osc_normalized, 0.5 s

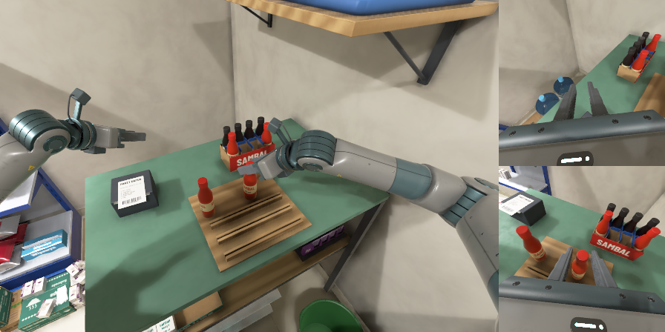R 648 -45 1001, 58 49 -65, 65 -76 0, 43. L 738 287 1066, 77 -29 -57, -34 -94 1, 27. Base. Head -5 42. Camera 139 -6 1462, 74 -6 -67, -8 -100 0

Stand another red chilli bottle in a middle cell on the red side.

[0.025, 0.019, -0.027, 0.000, 0.003, 0.001, 1.00, 0.000, 0.000, 0.000, 0.000, 0.000, 0.000, 0.58, 0.000, 0.000, 0.000, 0.000, 0.000]
